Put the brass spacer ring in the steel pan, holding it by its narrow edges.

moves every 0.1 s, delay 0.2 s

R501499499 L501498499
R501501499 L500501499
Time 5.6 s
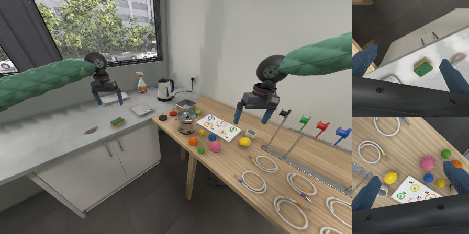C533 R579576352500600500400500500110e660472267 L408577399500600500400500500110e326548306

R500507499e497508508 L500506499e503509505
R500514498e497516507 L500514498e503518505
R501521499e497522508 L501521499e503524505
R501525499e497522510 L501525499e503525505
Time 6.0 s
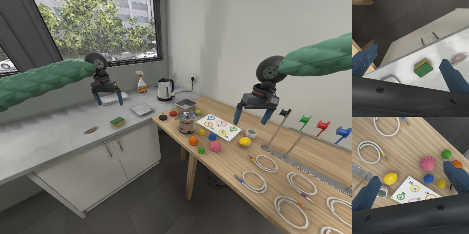C533 R579576352500600500400500500110e660472267 L408577399500600500400500500110e326548306

R501525499e497522510 L501524499e503524504
R500522499e497521508 L500521499e503523504
R500520498e497522508 L500520498e503523505
R501520498e497523507 L500520498e503524505
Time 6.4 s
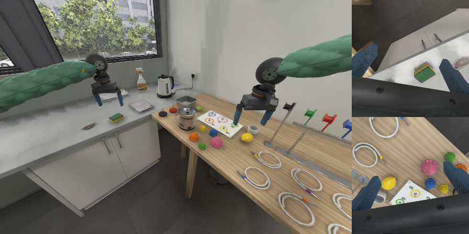C533 R579578352500600500400500500110e660472267 L408579399500600500400500500110e325548306

R501520499e497523507 L501520498e503524505
R501522499e497523508 L501522499e503525505
R501520499e497522507 L501520499e503523505
R501515499e498521504 L500514499e504521505
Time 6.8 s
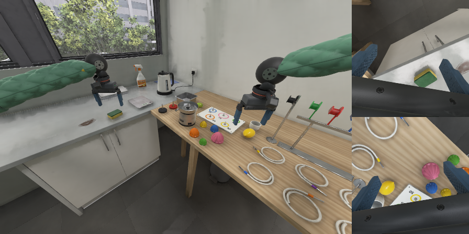C533 R579577352500600500400500500110e660472268 L408579399500600500400500500110e325548306

Re498513505 L500506499
R500500498 L501499499
hold
hold
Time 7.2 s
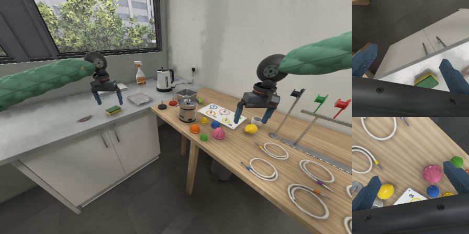C534 R579575352500600500400500500110e660472267 L408577399500600500400500500110e326548306

hold
L508500507501500500497
L517501515501500500491
L527503524501500500500
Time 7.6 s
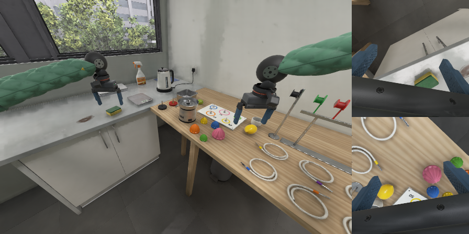C533 R579576352500600500400500500110e660472267 L409578400500600500400500500110e326548307

L534504531501500500489
L539504536502500500500
L539504536503500500494
L540504536
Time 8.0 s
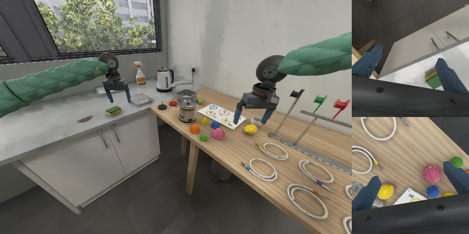C533 R579576352500600500400500500110e660472267 L421579412500600502400500500094e336548320

L538504535502500500493e540497538
L539503536503500500500e542497537
L539503536503500500493
L539504537503500500500
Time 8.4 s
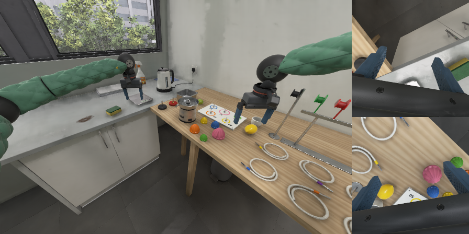C534 R579575352500600500400500500110e660472266 L438581428500600504400500500081e351546335

L537504537503500500493
L538504537
L538505536503500500493
L539506537503500500500
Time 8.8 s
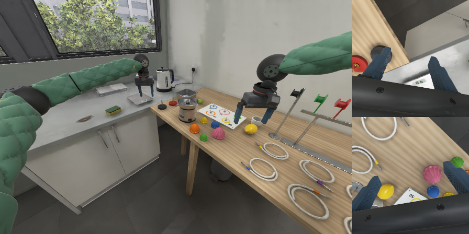C534 R579575352500600500400500500110e659472266 L454583443500600507400500500067e369546347

L537506536503500500492
L537507536503500500500
L536509536503500500500
L537511535503500500500
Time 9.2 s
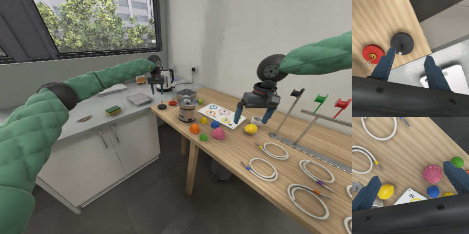C534 R579575352500600500400500500110e659472266 L470587459500600509400500500052e389547357

L536512535503500500500
L534513533503500500500
L530514530
L522511522502500500500
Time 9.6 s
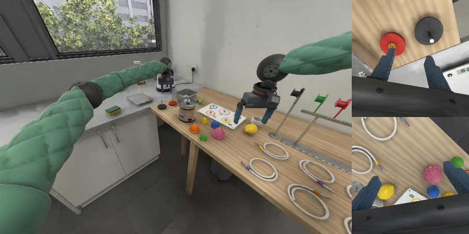C534 R578575351500600500400500500110e659471266 L486593474500599512400500500052e412548363

L514508514502500500500
L505503506
hold
hold
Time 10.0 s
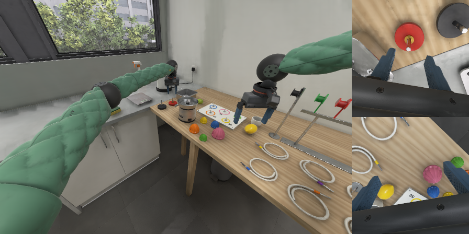C534 R578575351500600500400500500110e658471265 L493597481500599513400500500052e424550365

hold
hold
hold
L498498498
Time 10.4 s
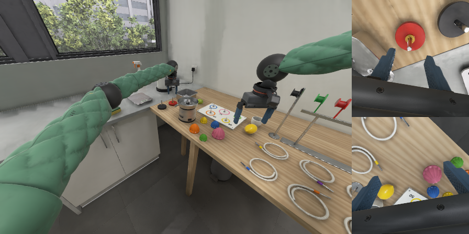C534 R578575351500600500400500500110e659471266 L493597481500599514400500500052e425550365

L497497497
hold
hold
hold
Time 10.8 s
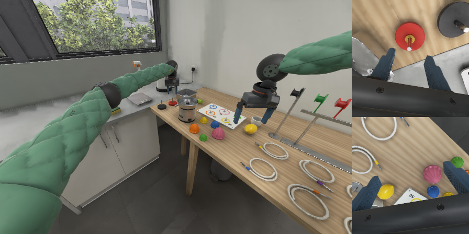C534 R578575351500600500400500500110e658471266 L492597480500599514400500500052e424550365

L500508501
L501519504
L501532504
L501537503
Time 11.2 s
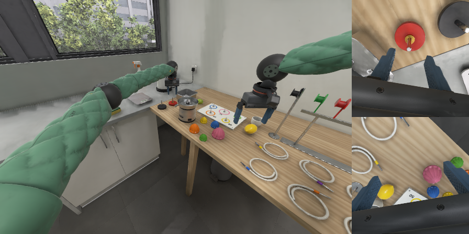C534 R578575351500600500400500500110e659471266 L493601482500599513400500500052e426552366

L499534501
L499524499
L498515498
L499509498
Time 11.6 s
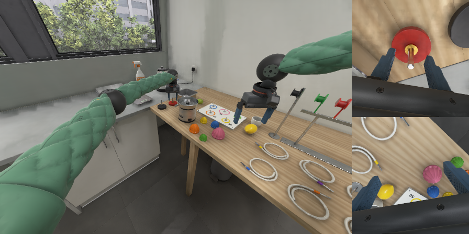C534 R578575351500600500400500500110e658471265 L493615483500599513400500500052e427558365

hold
hold
hold
hold
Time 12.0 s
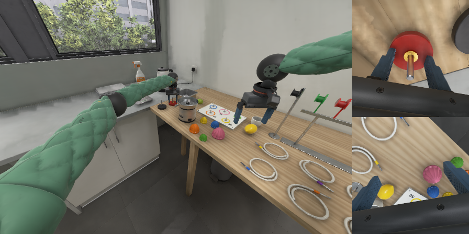C534 R578575351500600500400500500110e658471266 L493617483500599514400500500052e428560366

L498498498501500500460
L498498498501500500460
L499498498500500500460
L500498498500500500460
L499498498500500500473
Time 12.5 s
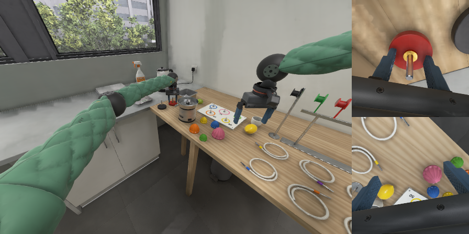C534 R578575351500600500400500500110e659471266 L493617483500599514400500500027e427560365

hold
hold
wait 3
L499489499
L499480499
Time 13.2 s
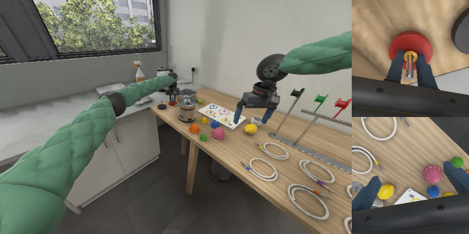C534 R578575351500600500400500500110e658471266 L493617483500599514400500500023e427560365

L500472498
L499470498
L499466498
L501465499
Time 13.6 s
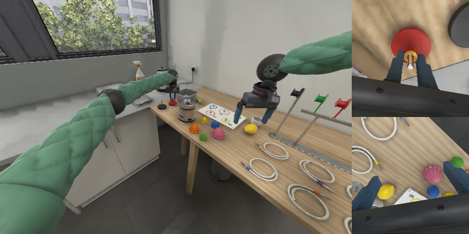C534 R578575351500600500400500500110e658471266 L493610483500599514400500500023e427555365

L509469504503503499500
L518475511507505499500
L527487517512508499500
L533498520514509498500
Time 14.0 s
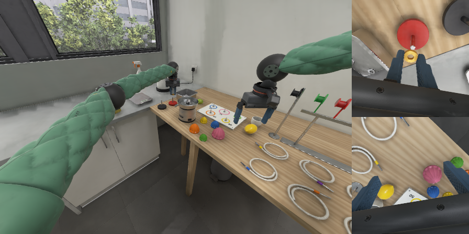C534 R578575351500600500400500500110e659471266 L496596485501599517400500503023e431549366

L535503522515510498500
L536503523516510497500
L534502521515509498500
L530502518514508498500
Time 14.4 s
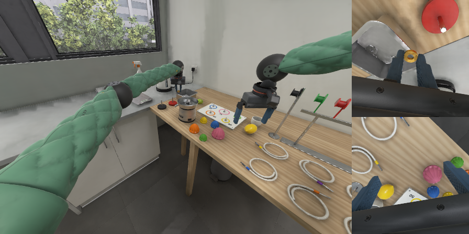C534 R578575351500600500400500500110e658471266 L510596494506594534401501516023e440550366

L524501513511507498500
L514500508508505499500
L506498503
L501498499
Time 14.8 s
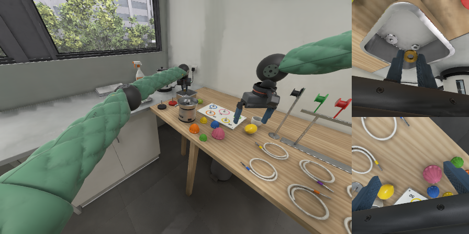C534 R578575351500600500400500500110e658471266 L521597501514586548404500527023e447553365

hold
hold
L499508499
L499518501500499499500
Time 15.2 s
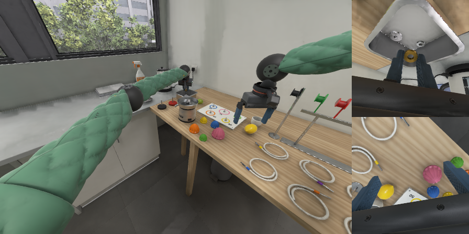C534 R578575351500600500400500500110e658471266 L523597502514585550404499528023e448553365

L499528502
L499532503500498500500
L500530502
L499525500500498500500
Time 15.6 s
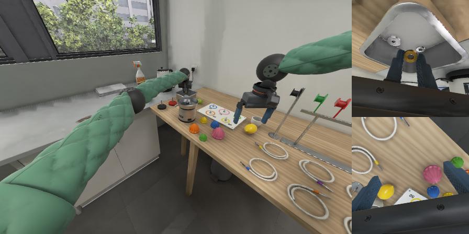C534 R578575351500600500400500500110e658471266 L523607504514585550404500527023e453558365

L498516498
L498509497
L498506496
L498506496
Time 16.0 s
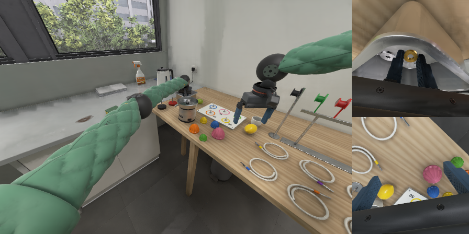C534 R578575351500600500400500500110e658471266 L523617505513586550403500524023e458563364

hold
hold
hold
hold
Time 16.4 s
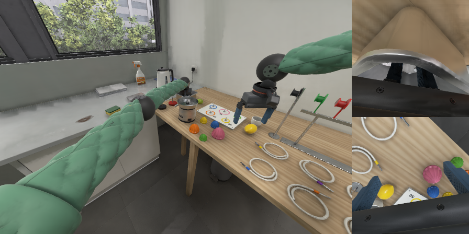C534 R578575351500600500400500500110e658471266 L523620506513586550403500525023e461564364

L497497494500500500511
hold
hold
hold
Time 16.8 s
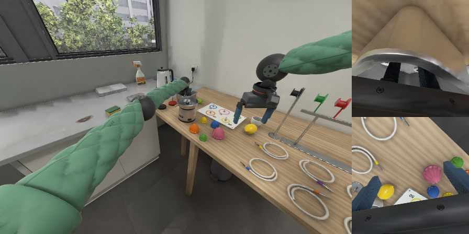C534 R578575351500600500400500500110e658471266 L523620506513586550403500525034e461564364

L498495494
L497486493
L496474491
L495460490
L496449487500500500527
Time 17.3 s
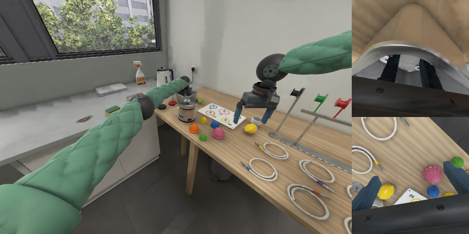C534 R578575351500600500400500500110e658471266 L523615505512586550403500524034e456561364

L495445482497499500500
L492448476493499501540
L492453472491499502535
L491457471490498502531
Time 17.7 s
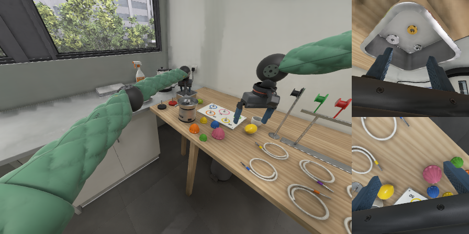C534 R578575351500600500400500500110e658471266 L521595499511588546403500523079e446550366

L492467476491498502500
L494477483493499501500
L498488491
L498495496
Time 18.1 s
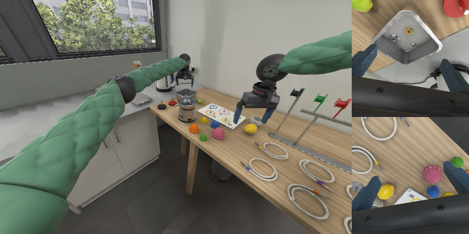C534 R578575351500600500400500500110e658471266 L518581490508593536402500521110e442542365

hold
hold
hold
hold
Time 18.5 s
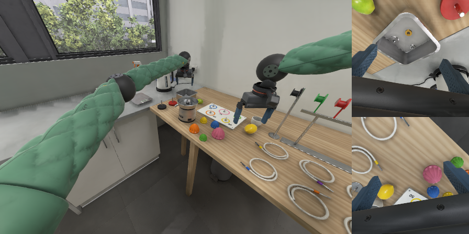C534 R578575351500600500400500500110e658471266 L518580489508593535402500521110e442541365

hold
hold
hold
hold
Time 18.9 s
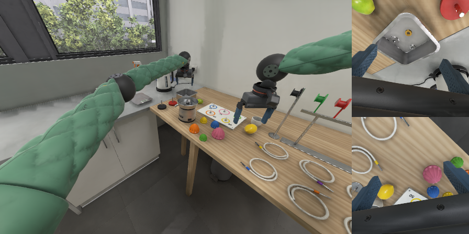C534 R578575351500600500400500500110e658471266 L518580489508593535402500521110e442541365

hold
hold
hold
hold
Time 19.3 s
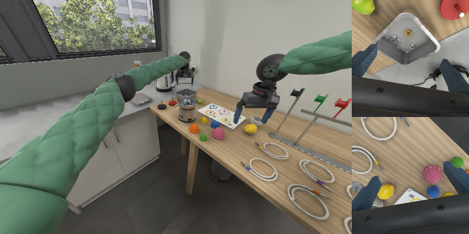C534 R578575351500600500400500500110e658471266 L518580489508593535402500521110e442541365

done
